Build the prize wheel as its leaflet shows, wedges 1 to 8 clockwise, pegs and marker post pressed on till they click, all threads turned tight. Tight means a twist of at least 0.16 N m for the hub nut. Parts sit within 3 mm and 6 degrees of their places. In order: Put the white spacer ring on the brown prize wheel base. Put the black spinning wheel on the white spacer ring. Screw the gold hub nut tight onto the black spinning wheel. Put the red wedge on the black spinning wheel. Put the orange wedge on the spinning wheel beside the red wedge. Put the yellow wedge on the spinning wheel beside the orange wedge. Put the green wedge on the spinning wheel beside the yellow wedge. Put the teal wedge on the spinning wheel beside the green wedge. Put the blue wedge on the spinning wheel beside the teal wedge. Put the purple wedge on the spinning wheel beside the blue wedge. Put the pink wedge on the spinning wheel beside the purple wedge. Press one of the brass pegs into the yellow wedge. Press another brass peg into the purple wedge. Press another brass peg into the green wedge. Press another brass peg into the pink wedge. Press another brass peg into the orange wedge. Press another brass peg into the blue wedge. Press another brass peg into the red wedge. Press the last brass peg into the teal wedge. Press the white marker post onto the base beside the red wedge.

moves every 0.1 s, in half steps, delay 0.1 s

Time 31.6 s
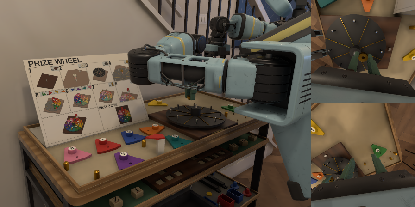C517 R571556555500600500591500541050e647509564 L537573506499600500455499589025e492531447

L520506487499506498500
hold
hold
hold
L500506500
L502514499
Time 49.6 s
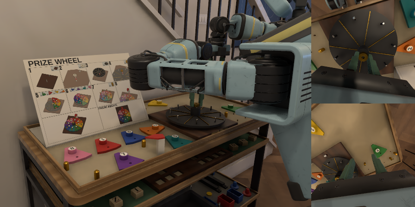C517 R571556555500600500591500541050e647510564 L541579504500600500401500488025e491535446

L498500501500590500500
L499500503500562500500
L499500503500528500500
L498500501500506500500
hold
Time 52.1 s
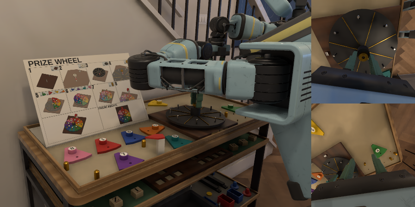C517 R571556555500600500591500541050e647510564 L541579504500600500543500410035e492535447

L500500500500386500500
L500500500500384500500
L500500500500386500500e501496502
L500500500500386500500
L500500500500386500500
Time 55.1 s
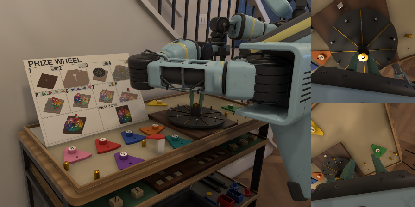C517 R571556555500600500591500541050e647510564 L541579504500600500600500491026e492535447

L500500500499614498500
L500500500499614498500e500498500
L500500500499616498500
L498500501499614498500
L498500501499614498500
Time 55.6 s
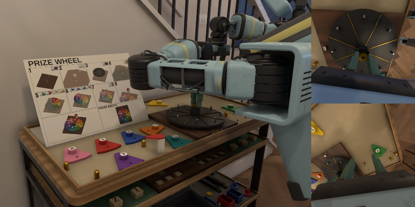C517 R571556555500600500591500541050e647510564 L541579504500600500538500408026e492535447

L498500501499614498500e500496500
L498500501500616500500
L498500501500614500500
L498500501500614500500
L498500501500614500500e501496502
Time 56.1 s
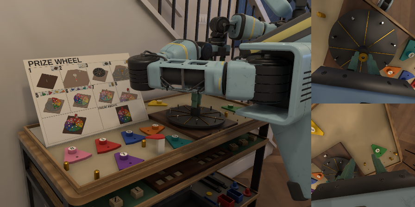C517 R571556555500600500591500541050e647510564 L541579504501600500437500423026e491535446

L498500501500614500500
L498500501500614500500
L498500501500614500500
L498500501500606500500e500496500
L498500501500590500500
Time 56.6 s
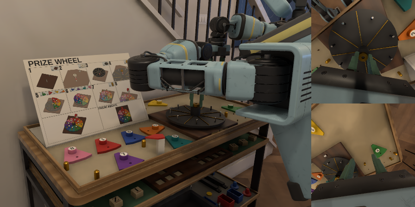C517 R571556555500600500591500541050e647510564 L541579504500600500402500519026e492536446

L498500501500562500500
L498500501500528500500
hold
L498500501500500500500
hold
L498500501500500500510
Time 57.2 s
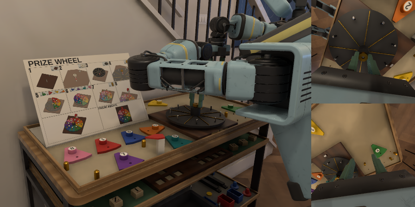C517 R571556555500600500591500541050e647510564 L541579504500600500416500554026e492535446

hold
hold
hold
L502500499500482500500
L502500499500452500500
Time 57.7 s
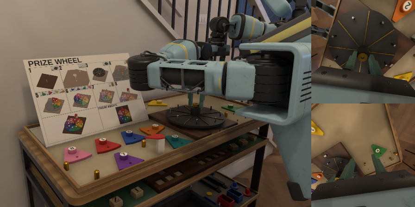C517 R571556555500600500591500541050e647510564 L541579504500600500415500552036e491535446

L500500500500422500500
L500500500500400500500e500496500
L500500500500388500500
L500500500500386500500
L500500500500384500500e500496500
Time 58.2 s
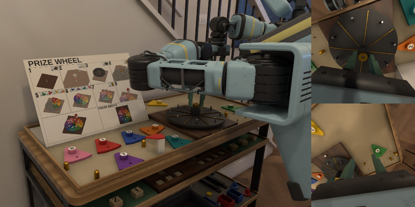C517 R571556555500600500591500541050e647510564 L541579504501600500404501471036e491535446

L500500500498384501500
L500500500498384501500
L500500500500386500500
L500500500501386502500e500496500
L500500500501384502500
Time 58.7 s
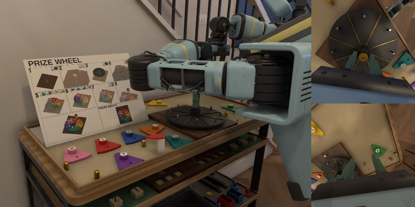C517 R571556555500600500591500541050e647510564 L541579504500600500481500402036e492536446

L500500500500384500500
L500500500500384500500e501498502
L500500500500394500500
L500500500500410500500
L500500500500438500477
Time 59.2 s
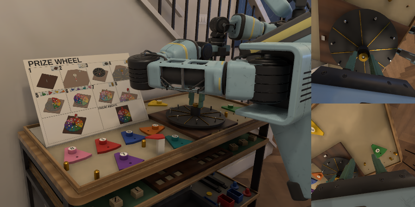C517 R571556555500600500591500541050e647510564 L541579504500600500575500434036e492535447

L500500500500472500500
hold
hold
L500500500500518500500
L500500500500548500500
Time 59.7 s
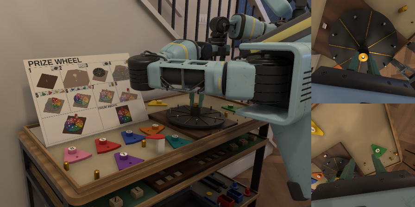C517 R571556555500600500591500541050e647510564 L541579504500600500586500449025e492535447

L498502501500578500500e500496500
L498504501500600500500
L500506500500610500500
L500506500500614500500
L500506500500616500500e500498500
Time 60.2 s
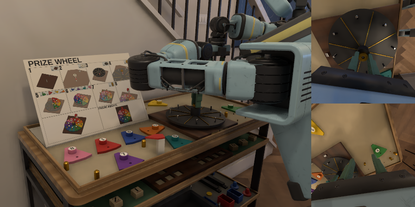C517 R571556555500600500591500541050e647510564 L541579504500600500520500402025e492535446

L500506500500618500500
L500506500499608498500
L500506500499590498500
L500506500500562500500
L500506500500530500500
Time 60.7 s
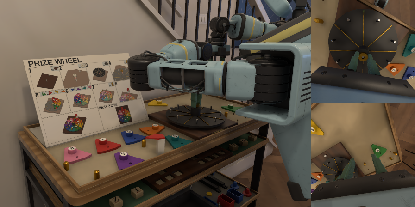C517 R571556555500600500591500541050e647510564 L541579504500600500431500427025e492535446

hold
hold
L500506500500508500500
L500506500500516500500
L500506500500524500500
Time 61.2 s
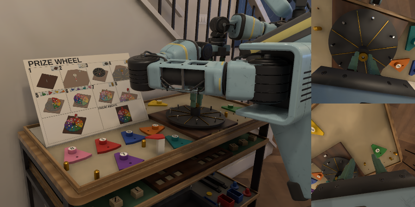C517 R571556555500600500591500541050e647510564 L541579504500600500424500435025e492536446

L500506500500528500500
L500506500500526500500e500496500
L500506500500522500500
hold
hold
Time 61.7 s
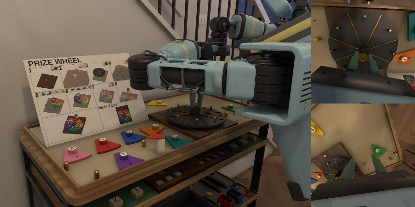C517 R571556555500600500591500541050e647510564 L541579504500600500412500453025e491535446

L500506500500502500500
hold
L500500500500500500500
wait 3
L500500500500500500510
hold
hold
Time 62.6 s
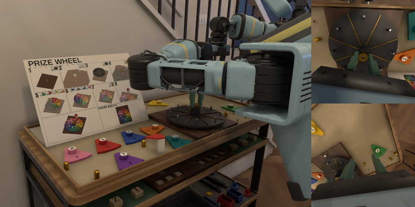C517 R571556555500600500591500541050e647510564 L541579504500600500412500453035e491535446

hold
hold
L500490500
L497476499
L471468484500494500500
L436468462500486500503
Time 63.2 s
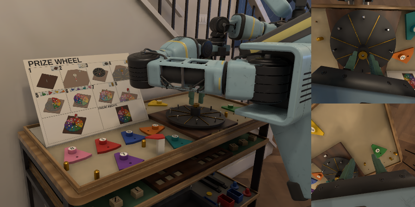C517 R571556555500600500591500541050e647510564 L541576503500600500412500453035e491534446

L411478446500480500500
L399492436500476500500
L399502434498474501500e470498391
L397508435498474501500e479498391
L397512435500474500500e488504393
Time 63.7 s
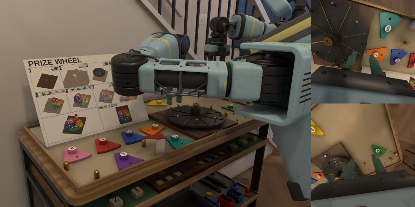C517 R571556555500600500591500541050e647510564 L515573487500600500424500435038e483532423

L397514435500474500500e495506398
L397516435498474501500e502506410
L398516437498474501500e506502415
L398522437500474500500e510504426
L398524437500474500500e512504434
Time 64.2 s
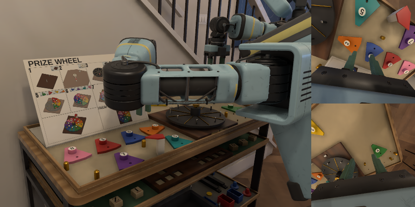C517 R571556555500600500591500541050e647510564 L487577469500600500442500418038e482533396

L399526436500474500500e513502441
L400530438500476500500e513502452
L414530446498480501500
L431528457499482503500
L456524474501488502500
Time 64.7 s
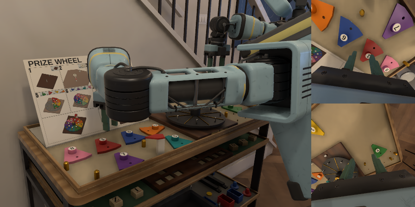C517 R571556555500600500591500541050e647510564 L461585453501600500461500408038e485534381

L480516488
L494510497
hold
hold
hold
hold
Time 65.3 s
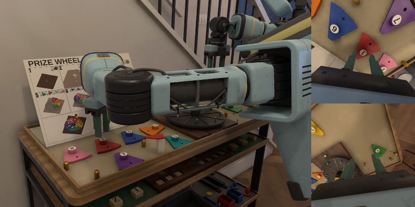C517 R571556555500600500591500541050e647510564 L457588451500600501465501406038e486535379

L500516500
L500532500
L500534500
L500528500
L502518499
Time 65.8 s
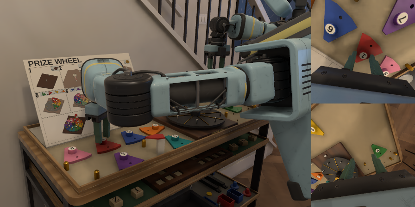C517 R571556555500600500591500541050e647510564 L457593451500600501465501406038e486536380

L502510499
L500504500
hold
hold
L500500500498498501475
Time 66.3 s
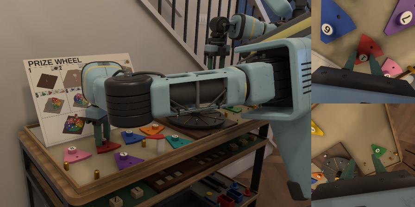C517 R571556555500600500591500541050e647510564 L457596451500600501465501406038e486537380

hold
L500498500500500500500
hold
hold
L500500500
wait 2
L500484500
